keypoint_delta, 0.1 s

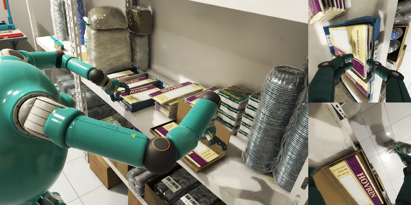R 206 633 721, -1 100 1, -97 -1 -23, 126, tips 0 -102 126, 12 102 129, -12 102 129. L -134 647 1198, 49 69 53, -62 70 -36, 31, tips 0 25 145, 12 -22 147, -12 -23 147. Base. Camera 1564, 3 50 87, 100 -5 0

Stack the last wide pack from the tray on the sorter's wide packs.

R499500500500499500500499500t500499500i500500499m500501499 L478498483502498502497504499t500498500i500500500m500500500 B500500500
